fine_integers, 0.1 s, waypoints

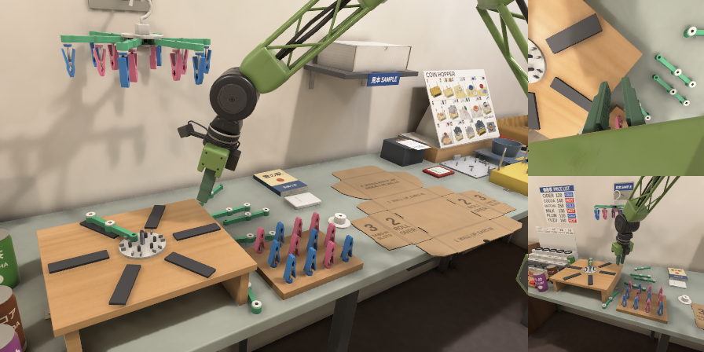R 939 -11 117, 27 -3 -96, 2 -100 3, 20. Base. Camera 751 712 497, 8 -92 -40, -99 -11 7
93926,-1059,11746,30850,343,4172,1984,0,0,0

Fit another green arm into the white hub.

93125,-3471,10911,30974,2053,3656,1984,0,6,-2
